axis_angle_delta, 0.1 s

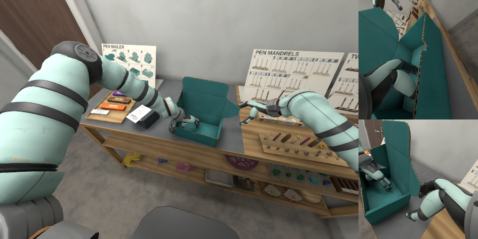R 547 -131 968, -20 49 -85, 93 37 0, 47, tips 13 10 104, 18 70 105, 3 69 105. L 534 81 853, 9 3 -100, -49 87 -2, 80, tips 13 7 104, 18 -85 105, 4 -85 105. Base. Camera 147 20 1353, 65 19 -74, 24 -97 -4

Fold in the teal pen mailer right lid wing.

right position: -1.7 0.6 -0.6; rotation: 0.39 -0.92 -0.05 3.5; gripper: 4.6; thumb: 0.0 0.0 0.0; index: 0.0 -0.2 0.0; middle: 0.0 0.0 0.0
left position: 0.0 0.1 -0.8; rotation: -0.39 0.91 0.13 0.4; gripper: 7.6; thumb: 0.1 -0.4 0.1; index: 0.0 0.1 0.0; middle: 0.1 -0.1 0.1
